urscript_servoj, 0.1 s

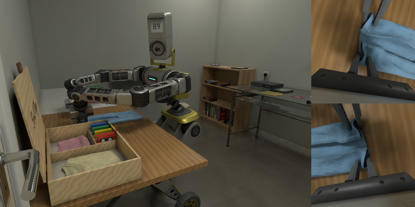R joints 86 28 -88 66 -72 77 -51, 548 -98 17, -5 40 -92, 100 -4 -7, 21. L joints 83 14 -82 57 -78 80 -51, 550 17 17, -9 -40 -91, -100 4 8, 21. Torso joints 257. Base. Camera 738 1091 423, -49 -83 -27, -86 51 1
servoj([1.5051, 0.4890, -1.5346, 1.1605, -1.2644, 1.3444, -0.8854]) # right
rq_move(207) # right
servoj([1.4552, 0.2520, -1.4273, 0.9941, -1.3592, 1.4015, -0.8907]) # left
rq_move(207) # left
set_torso([0.257])
set_base([0.000, 0.000, 0.0000])

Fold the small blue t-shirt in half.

servoj([1.4961, 0.4921, -1.5373, 1.1665, -1.2635, 1.3430, -0.8836]) # right
rq_move(216) # right
servoj([1.4482, 0.2567, -1.4361, 1.0116, -1.3691, 1.3951, -0.8793]) # left
rq_move(217) # left
set_base([0.000, 0.000, 0.0001])
